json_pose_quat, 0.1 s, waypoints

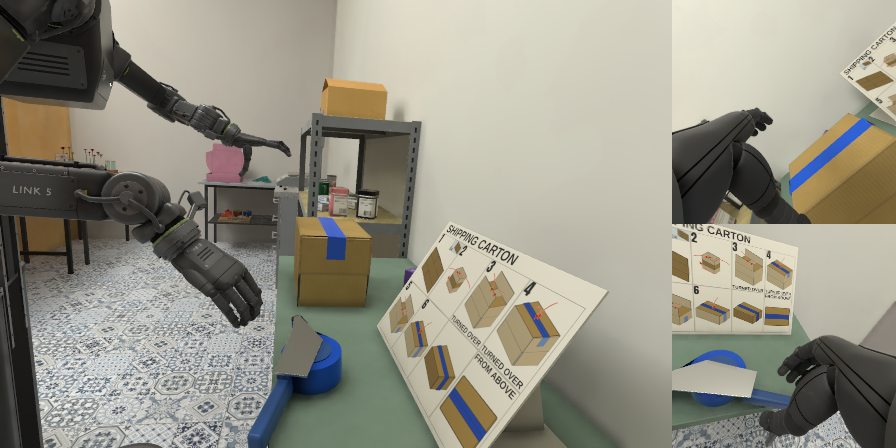R 305 -384 933, 35 24 -91, 57 -82 0, 42, tips 13 12 104, 18 67 105, 3 67 105, -10 67 103, -23 69 92. L 481 98 1108, 41 -16 -90, -84 32 -44, 81, tips 13 31 89, 17 -110 89, 3 -111 91, -10 -111 87, -26 -105 70. Base. Camera 194 -892 1165, 45 87 -20, 89 -45 6
{"right": {"position": [0.305, -0.384, 0.933], "rotation": [0.065, -0.931, -0.294, -0.206], "gripper": 0.042, "thumb": [0.013, 0.012, 0.104], "index": [0.018, 0.067, 0.105], "middle": [0.003, 0.067, 0.105], "ring": [-0.010, 0.067, 0.103], "little": [-0.023, 0.069, 0.092]}, "left": {"position": [0.481, 0.098, 1.108], "rotation": [0.128, -0.553, 0.802, -0.185], "gripper": 0.081, "thumb": [0.013, 0.031, 0.089], "index": [0.017, -0.110, 0.089], "middle": [0.003, -0.111, 0.091], "ring": [-0.010, -0.111, 0.087], "little": [-0.026, -0.105, 0.070]}, "base": [0.000, 0.000, 0.000]}

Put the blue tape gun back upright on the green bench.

{"right": {"position": [0.305, -0.386, 0.933], "rotation": [0.066, -0.931, -0.294, -0.206], "middle": [0.003, 0.066, 0.105]}, "left": {"position": [0.482, 0.096, 1.107], "rotation": [0.128, -0.553, 0.803, -0.184], "middle": [0.003, -0.110, 0.091], "ring": [-0.011, -0.111, 0.088], "little": [-0.026, -0.106, 0.069]}, "base": [-0.053, -0.096, 0.175]}
